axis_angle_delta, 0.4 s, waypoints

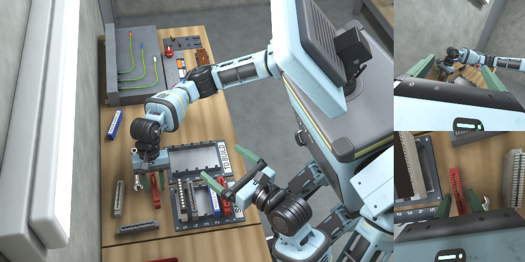R 575 -110 28, 4 39 -92, 99 -10 0, 40. L 418 51 320, 43 -90 -7, -90 -43 -1, 110. Base. Camera 653 556 1122, -20 -60 -77, -95 31 0

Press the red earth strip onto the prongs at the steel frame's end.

right position: 0.0 0.0 0.0; gripper: 0.0
left position: 0.0 0.0 0.0
base: 0.0 0.0 0.0
